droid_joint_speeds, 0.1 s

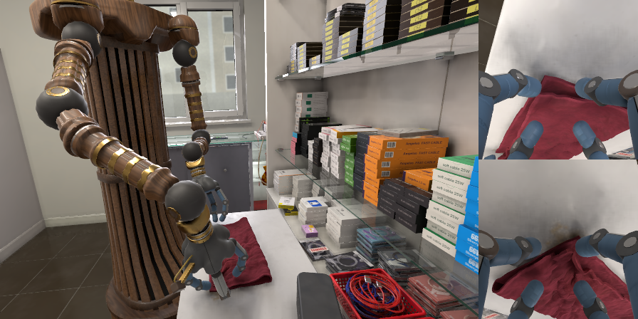R joints 38 59 -97 49 94 -64 -138, 755 -271 810, -6 37 -93, -81 52 26, 60, tips 0 -40 179, 40 0 179, 0 40 179, -40 0 179. L joints -89 -9 41 105 -8 -77 -11, 505 -55 809, 41 -11 -90, -44 85 -30, 60, tips 0 40 179, 40 0 178, 0 -40 179, -40 0 179. Torso joints 517. Camera 1159 -672 1273, -61 75 -24, 78 62 -4

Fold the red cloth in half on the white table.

[0.13, 0.02, -0.07, 0.26, -0.12, 0.10, 0.16, 0.69, 0.000, 0.000, 0.000, 0.000, 0.000, 0.000, 0.000, 0.000, 0.000, 0.000, 0.000, 0.000, 0.01, 0.16, 0.04, -0.05, -0.16, -0.25, -0.05, 0.69, 0.000, 0.000, 0.000, 0.000, 0.000, 0.000, 0.000, 0.000, 0.000, 0.000, 0.000, 0.000, 0.000]
